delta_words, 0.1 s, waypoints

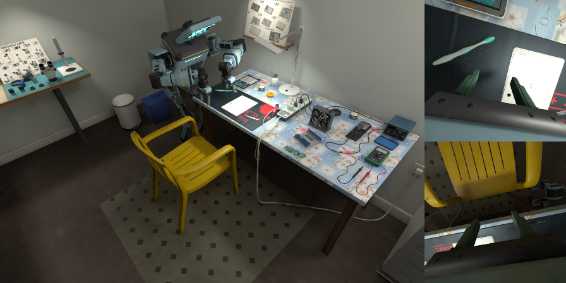R -111 937 1492, 0 100 0, -65 0 76, 70. L 83 950 1668, 19 96 18, 66 1 -75, 69. Base. Camera 1035, -4 66 75, 100 6 0

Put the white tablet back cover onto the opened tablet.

R right 79 down 23 near 10 tipaway 0 L right 85 down 18 near 4 tipnear 2 tipleft 2 B500500500
